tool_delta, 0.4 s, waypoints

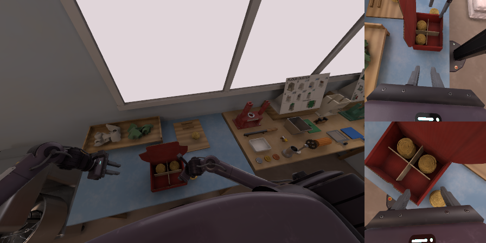R 12 765 237, -25 95 19, 59 0 81, 79. L -333 638 210, 49 87 10, 19 0 -98, 28. Base. Head -16 50. Camera 862, 0 77 64, 100 0 0

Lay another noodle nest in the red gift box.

R457547502515499457506 L500500500 B500500500
